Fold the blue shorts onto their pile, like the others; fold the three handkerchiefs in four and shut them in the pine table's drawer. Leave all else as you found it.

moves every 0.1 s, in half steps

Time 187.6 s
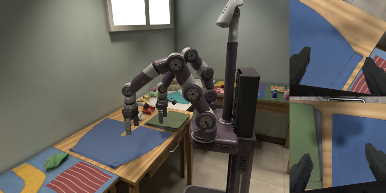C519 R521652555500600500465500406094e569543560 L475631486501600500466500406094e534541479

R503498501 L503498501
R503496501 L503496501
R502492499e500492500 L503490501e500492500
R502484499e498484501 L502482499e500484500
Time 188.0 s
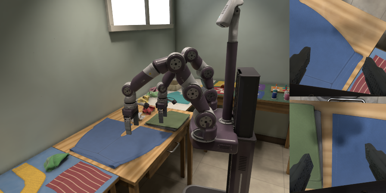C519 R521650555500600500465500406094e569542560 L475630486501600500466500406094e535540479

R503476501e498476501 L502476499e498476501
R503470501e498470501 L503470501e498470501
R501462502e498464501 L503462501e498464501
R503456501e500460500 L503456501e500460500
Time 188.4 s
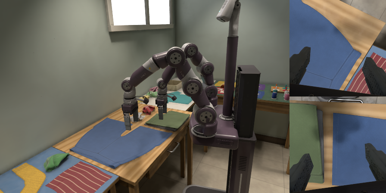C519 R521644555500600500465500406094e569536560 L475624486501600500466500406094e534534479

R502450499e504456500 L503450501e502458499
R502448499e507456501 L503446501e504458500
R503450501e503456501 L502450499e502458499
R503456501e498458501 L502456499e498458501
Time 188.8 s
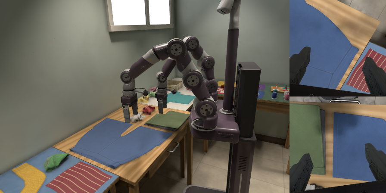C519 R522632555500600500465500406094e570526560 L475612486501600500466500406094e535524479

R500458500e498458501 L501456502e500458500
R500456500e498456501 L501456502e500458500
R503456501e500456500 L503456501e500458500
R504456500e500458500 L504454500e502458499
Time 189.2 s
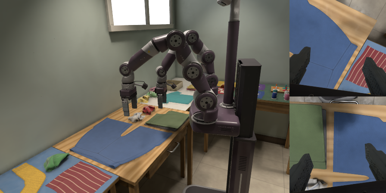C519 R521623555500600500465500406094e570517560 L474603486501600500466500406094e535514479

R503454501e500456500 L504454500e502456499
R503458501e497456499 L502456499e498458501
R503458501e498458501 L500456500e498458501
R502454499e500456500 L503454501e500458500
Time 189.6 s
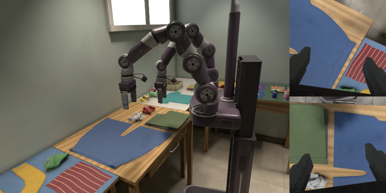C519 R521613555500600500465500406094e570507560 L474593486501600500466500406094e535505479

R503452501e502454499 L503452501e503456501
R503452501e500456500 L503452501e502456499
R503456501e497456499 L503456501e498458501
R503456501e498456501 L503456501e500458500
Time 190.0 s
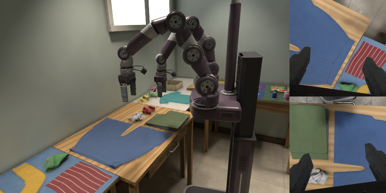C519 R522604555500600500465500406094e570497560 L474583486501600500466500406094e535495479

R502454499e500456500 L503454501e502456499
R502454499e500456500 L503452501e502456499
R503454501e500456500 L503454501e500456500
R503456501e500456500 L503454501e500458500
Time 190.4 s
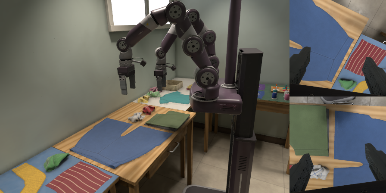C519 R521594555500600500465500406094e570487560 L474574486501600500466500406094e535485479

R503456501e498456501 L502456499e500458500
R503458501e498458501 L502456499e500458500
R503456501e500458500 L503456501e500458500
R503454501e500456500 L504454500e500458500
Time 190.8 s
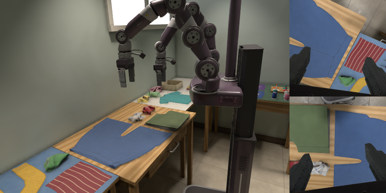C519 R521584555500600500465500406094e570478560 L474564486501600500466500406094e535476479

R503454501e500456500 L504452500e502456499
R503454501e498456501 L503454501e500456500
R503456501e497456499 L503456501e498458501
R502458499e497458499 L503456501e498458501
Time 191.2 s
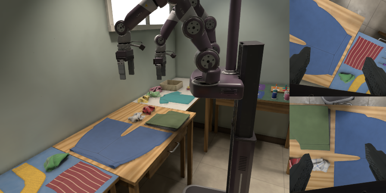C519 R521575555500600500465500406094e570468560 L474555486501600500466500406094e535466479

R502460499e497458499 L503458501e498458501
R503464501e496460500 L503464501e496460500
R503470501e494466501 L503470501e496466500
R503478501e497476499 L503478501e498476501
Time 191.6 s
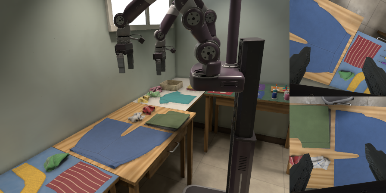C519 R521568555500600500465500406094e569460560 L474548486501600500466500406094e534457479

R503486501e500486500 L503486501e500486500
R503492501
hold
hold
hold
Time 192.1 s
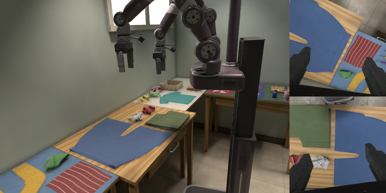C519 R521567555500600500465500406094e569458560 L474547486501600500466500406094e534456479

B499503499
B496510495
B492521489
B489533484
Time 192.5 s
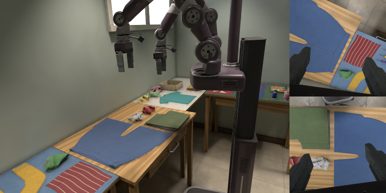C519 R522567552500600500463500407094e570458555 L474546484501600499464499407094e534456475

B485543479
B482550476
B481556473
R502498499 B480560471
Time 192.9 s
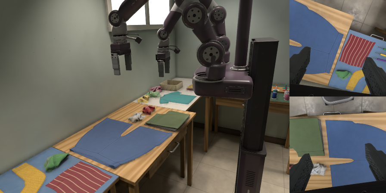C519 R525567531500600500456500410094e572458535 L471546467501600500457500410094e531456457

B480561470
B480559471
B481556472
B483551475
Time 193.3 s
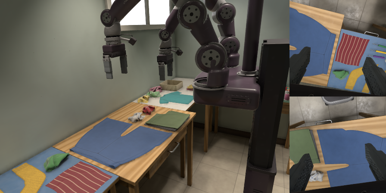C519 R525567511500600500449500414094e573458510 L466547452501600500450500414094e525456437

B485544479
B488534483
B491523488
L504496509 B495512494
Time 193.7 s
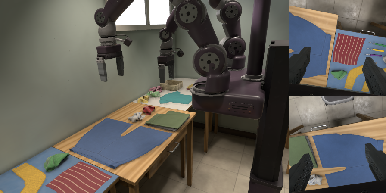C519 R525567500500600501445501417094e572458495 L463547443501600500446500416094e521456425

hold
hold
hold
hold
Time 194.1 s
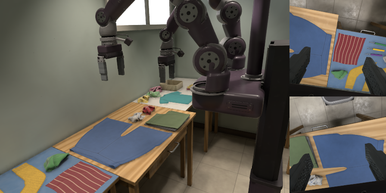C519 R525567501500600500445500417094e572458494 L464546445500600499446500416094e520456424

hold
hold
hold
hold
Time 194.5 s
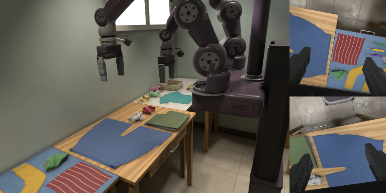C519 R525567500500600500445500417094e572458494 L463546444501600500446500416094e520456423

hold
R503502501 L503500501
R504508498e500508500 L504506498e500508500
R504516498e502518499 L504516498e500518500
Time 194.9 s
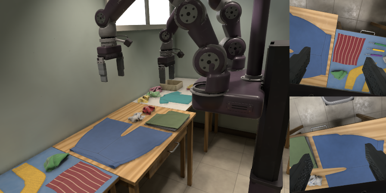C519 R525568500500600500445500417094e572459494 L464548444501600499446500416094e520456424

R502524499e502528499 L504524498e500528500
R503532501e500534500 L503532501e500536500
R503540501e498540501 L503540501e498542501
R503548501e496544500 L503548501e496544502
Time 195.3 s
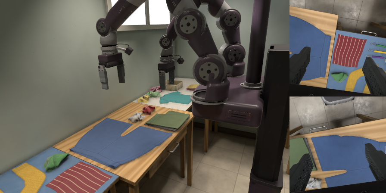C519 R525575500500600500445500417094e572466494 L464555444501600499446500416094e520464424

R503548501e496544500 L503548501e496544502
R504544498e498544501 L504544498e498542501
R504540498e500542500 L504540498e500540500
R504540498e498540501 L504538500e500540500
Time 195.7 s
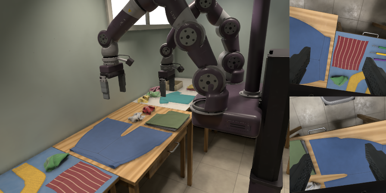C519 R525587500500600500445500417094e571476494 L463567444501600499446500416094e520473424

R503536501e500540500 L504536500e500540500
R503538501e500540500 L503536501e500540500
R503538501e500540500 L502536499e500540500
R502540499e498540501 L502540499e498542501
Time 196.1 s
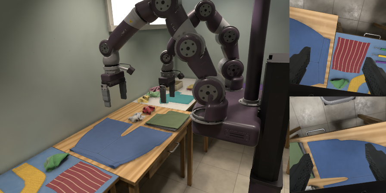C519 R525595501500600500445500417094e571485494 L464575444501600499446500416094e520482424

R502538499e500540500 L503538501e500542500
R503540501e500542500 L503540501e500542500
R503538501e502542499 L503538501e500542500
R503540501e500542500 L504540498e500542500
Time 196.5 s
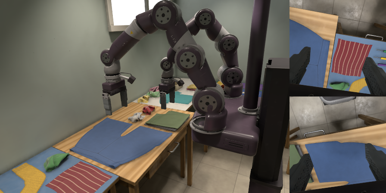C519 R525604501500600500445500417094e571494494 L463584444501600499446500416094e520491424

R504538498e500542500 L504538498e500542500
R504540498e500542500 L503538501e500542500
R502542499e500542500 L503538501e500542500
R503542501e498542501 L502540499e498542501
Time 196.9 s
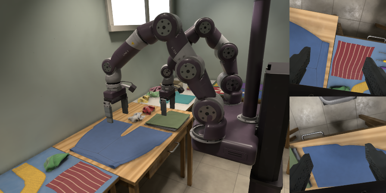C519 R525613500500600500445500417094e571503494 L464592444501600499446500416094e520500424

R503538501e500540500 L502540499e498542501
R503540501e500542500 L503540501e498542501
R502538499e500542500 L503538501e500540500
R502538499e500540500 L503536501e500540500
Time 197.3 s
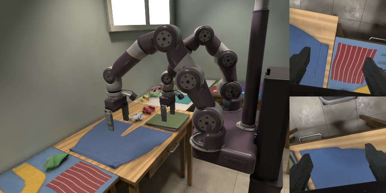C519 R525623500500600500445500417094e571512494 L463602444501600499446500416094e520509424

R502538499e500540500 L504538498e500540500
R503538501e500540500 L504538498e500540500
R503536501e500540500 L502536499e500540500
R503534501e503538501 L503534501e502540499
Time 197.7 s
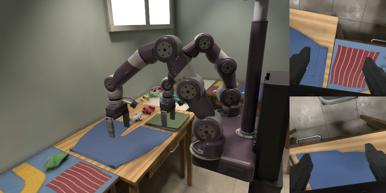C519 R525630500500600500445500417094e571521494 L464610444501600499446500416094e520518424

R502528499e506536499 L503526501e504538498
R502518499e506526499 L503516501e504528498
R502508499 L502508499
hold
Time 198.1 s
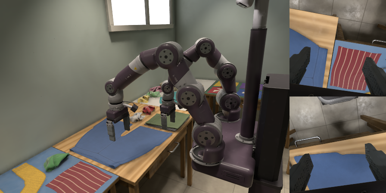C519 R525635500500600500445500417094e572526494 L464614444500600499446500416094e521524423

hold
R503500501 L503500501
hold
hold
R504500504500494500500 L501500502500506500500
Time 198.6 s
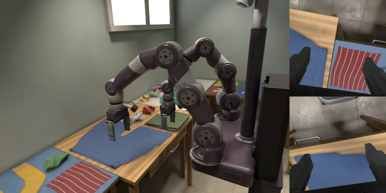C519 R525635501500600500445500416094e572526494 L464615444501600499445500416094e520524424

R505500511500486500497 L501504506500514500497
R509502518500478500500 L501508511500522500500
R509502522500472500500 L499510512500528500500
R508504525500470500500 L498514514501530502500
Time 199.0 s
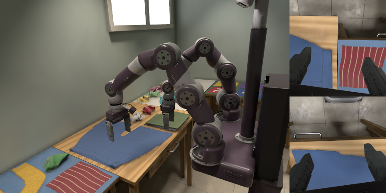C519 R526635505500600500461500408091e573526496 L463617446501600499431500428091e519525425

R509506527501470502496 L496518515501530502496
R509508527501470502500 L496520515500530500500
R507508528500470500500 L495522516500530500500
R505510529502470499500 L493526517501530502500
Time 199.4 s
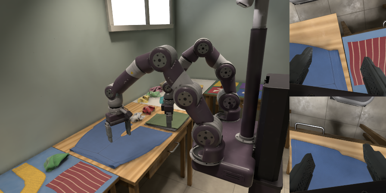C519 R528637510500600499481499402087e572527498 L462621449501600499418500443087e516527427

R505512529502470499496 L493528517501530502496
R505512529500470500500 L493528517500530500500
R505514529501470502500 L490530516500530500500
R505516529501472502500 L490534516501528502500
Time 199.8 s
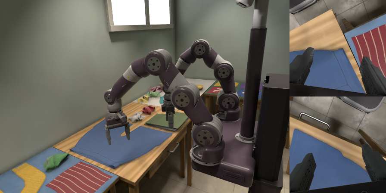C519 R529641517500600500507500400083e570528502 L459629454501600499406500466083e511531431

R504516531500472500496 L491536518501528502496
R504518531502470499500 L489536519501530502500
R504520531503470501500 L489538519500530500500
R504522531501470502500 L487540520501530502500
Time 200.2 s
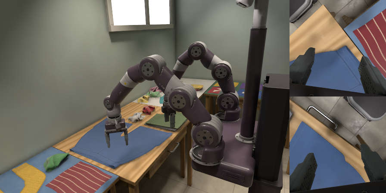C519 R529645524500600500529500404079e568531506 L456637458501600499401501488079e506536434

R503522532500470500497 L487540520501530502497
R503522532502470499500 L487540520501530502500
R503524532503470501500 L487544520501530502500
R502526530501470502500 L487544520500530500500
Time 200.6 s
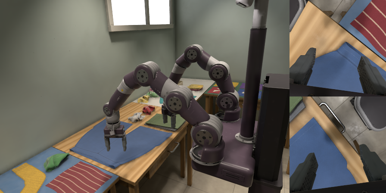C519 R529650531500600500548500412076e564535512 L453646462500600500400500509076e500543439

R503526532500470500496 L485544519501530502496
R501526533500470500500 L485544519501530502500
R501530533501470502497 L486546521501530502497
R502540535504472503500 L484550521502528504500
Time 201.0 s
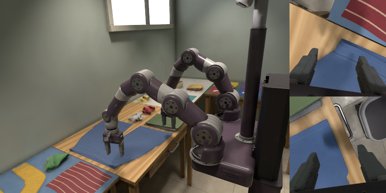C519 R529658539500600499569500428069e561540518 L449658467500600500406500534069e495552443

R500550536504472504500 L482556522503528505500
R498556532504474503500 L481556521502526504500
R496554529504478503497 L482550518502522504497
R497542521504482503500 L487538513502518504500
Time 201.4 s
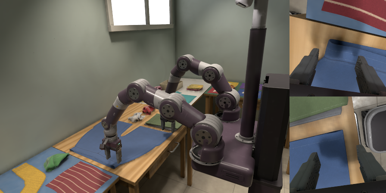C519 R529670546498600501581502442066e557549525 L445670471498600501414498551066e490562447

R499526516504488503500 L492526511502512504500
R501512506 L497512504
L500502500
hold
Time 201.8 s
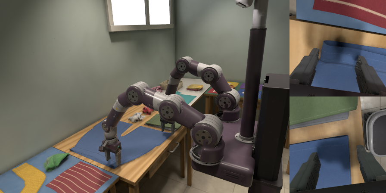C519 R529673548497600502584503445066e556552527 L444672473497600501416497554066e489566448

R502498499
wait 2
L502496499
R504498498
L504496498
hold
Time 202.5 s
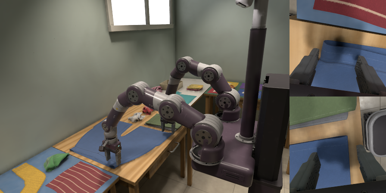C519 R529673547497600502583504445066e556552527 L444672472497600502416497554066e489565448

hold
hold
R498504501 L500504500
R499510503 L503510501
R498516505 L506516504
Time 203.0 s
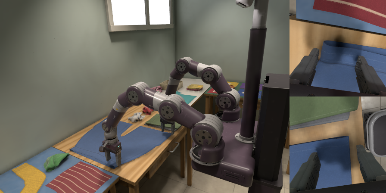C519 R529674548497600502583504445066e555553527 L444673473497600502416497554066e489566448

R498520505 L506520504500502500500
R499518503 L504518503
R501514502 L503514501
R502508499 L502510499
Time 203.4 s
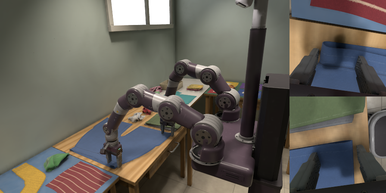C519 R528678549497600502583503445066e554557529 L445677473497600501417497555066e488569449

R502506499 L502506499
L502504499
R502504499
hold
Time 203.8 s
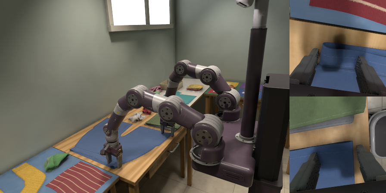C519 R528678549497600502583504445066e553558529 L445678473497600502417496555066e488570449

hold
R498504501500498500493 L500502500500500500490
R496502502500498500486 L496502502500500500490
R496502504 L496502504499500498495
R495502503500500500492 L496502504500500500490
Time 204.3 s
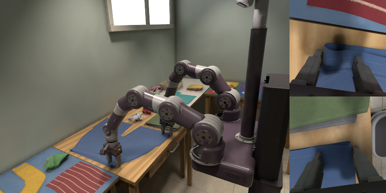C519 R527678549497600502584504446052e553558529 L444678474497600502417496555051e488571449

R495502503 L495502503
R496502502500500500494 L495502503500500500490
R496502504 L495502503499498498490
R496502504499500498493 L496502502499498498495
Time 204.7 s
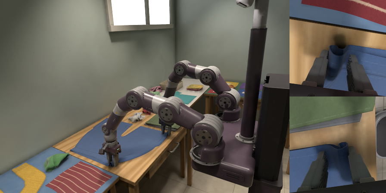C519 R526678550497600502584504445038e553558529 L443678475497600502416496555036e488572450

R493504504 L495502503500500500500
R495504503500500500493 L495502503500500500493
R496504504 L494504505
R496504504497500499493 L496502504500500500494
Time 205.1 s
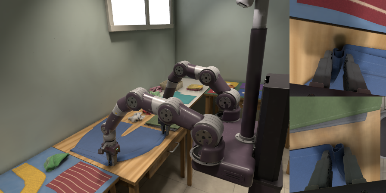C519 R525678551497600502584504445024e552559530 L441678476497600502416496554024e487573450

R493504504 L495502503
R496504502500500500494 L495504503500500500492
R496504502 L495504503
R496504502500500500494 L495504503500500500494
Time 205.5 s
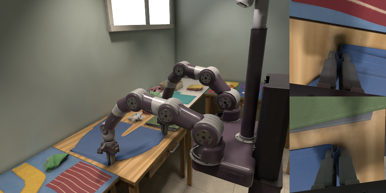C519 R523678552496600502584504445012e552560530 L440678477497600502416496554012e487574450

R494504505499500498494 L493504504499500498494
R496504504 L495504503
R496504502500500500500
hold
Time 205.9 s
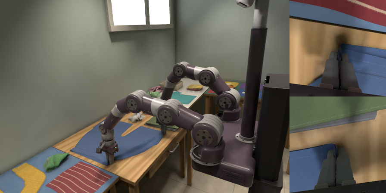C519 R522678553497600502584503445006e551560530 L439678478497600502416497555007e486576450

R500504500500500500490
hold
hold
R502504499
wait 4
R496494502 L498496501
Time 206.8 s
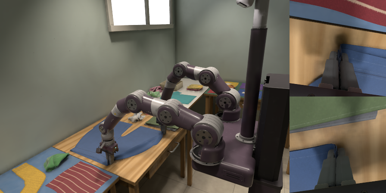C519 R522678553497600502584504445005e551560530 L439678478497600502416497554007e486576450

R493484504 L496488502
R488470508 L493478504
R483458511 L491468504
R481456512500498500500 L491468504
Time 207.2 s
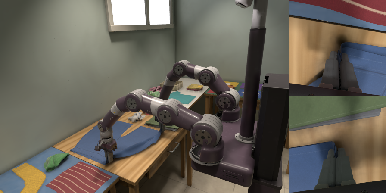C519 R519673555497600502584503445005e552557529 L437674479497600502416497554007e487574450

R479458513 L491472504
R477460516 L490476507
R475462517 L488478508
R472464516 L490480507
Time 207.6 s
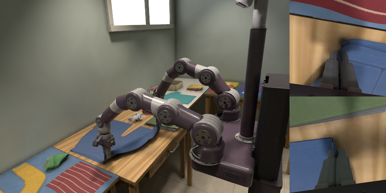C519 R514664558497600502584503446005e553554529 L434669480497600502416497554007e487574450

R472466516 L489480505
R477470516 L489484505
R479474515 L490490507
R481480512 L494494505
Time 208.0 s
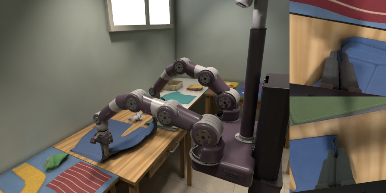C519 R508657562497600501584503446005e552554529 L432666482498600502416497554007e487575451

R486486507 L495494503
R496492502
hold
R502498499
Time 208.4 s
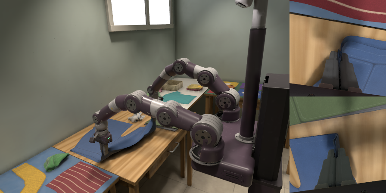C519 R506656563497600502584503446005e552554529 L431665482497600502416497554007e486576451

hold
hold
R504498498
R505498497 L504498496 B501500500
R506498495 L506498495 B503500500
